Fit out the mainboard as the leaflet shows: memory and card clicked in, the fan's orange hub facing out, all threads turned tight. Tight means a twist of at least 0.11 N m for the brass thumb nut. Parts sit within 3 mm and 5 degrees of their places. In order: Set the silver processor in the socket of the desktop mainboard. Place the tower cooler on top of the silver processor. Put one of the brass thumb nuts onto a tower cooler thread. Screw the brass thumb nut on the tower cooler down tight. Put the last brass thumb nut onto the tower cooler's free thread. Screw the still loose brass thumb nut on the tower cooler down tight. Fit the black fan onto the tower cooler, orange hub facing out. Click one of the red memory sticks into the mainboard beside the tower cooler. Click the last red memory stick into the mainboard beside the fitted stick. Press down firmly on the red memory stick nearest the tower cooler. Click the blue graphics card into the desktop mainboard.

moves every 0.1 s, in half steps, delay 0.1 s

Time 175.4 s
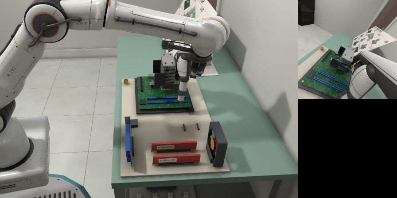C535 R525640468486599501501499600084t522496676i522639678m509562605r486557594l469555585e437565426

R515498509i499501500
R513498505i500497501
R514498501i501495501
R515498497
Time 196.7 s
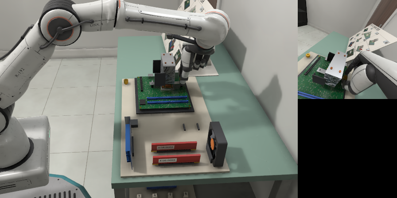C535 R529641484482598500497499600011t521543677i523589678m508562605r486557594l469556584e445573432

R498498502499456504500t500506500i500495500
R498500502500472502500t500506500i500494500
R496500501500486502500t501505500i501494500
Rt500500499i501494500
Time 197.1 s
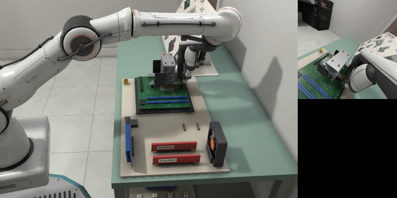C535 R528641484482598496474499597003t521548677i523584679m508562605r486557594l469555584e452583435

Rt501506498i501495498
Rt502517495i502485495m500500497r500501497l501500497
R498498498500502500500t503528491i504477490m500500495r500500496l501501496
R498498498500506500500t504530489i504473489m501500495r500500496
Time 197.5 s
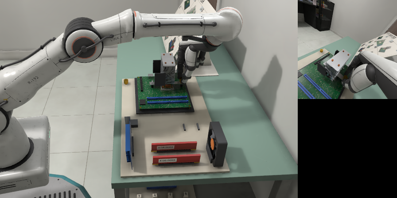C535 R528641484482598496475500597001t521550677i525582678m508562602r486557591l470556582e453584435

R496498499500520500500i503473488m501500495r500500496l501501496
R496498497500536500500m501500496r500500496
R498496498500552498500m500500496r500501496l501501497
R498496498500562498500t508528490m500500496r499501496l500501497
